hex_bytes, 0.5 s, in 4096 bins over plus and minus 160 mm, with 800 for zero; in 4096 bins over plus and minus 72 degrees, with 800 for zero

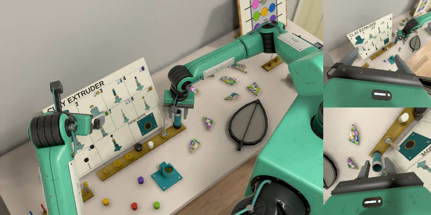R 62 1174 917, -1 100 0, -100 -1 7, 45. L -221 816 628, 9 71 70, 99 -1 -11, 110. Base. Camera 2044, 0 78 63, 100 0 0

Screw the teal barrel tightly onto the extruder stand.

7FE803781800800800FF9800800800800800800000800800800
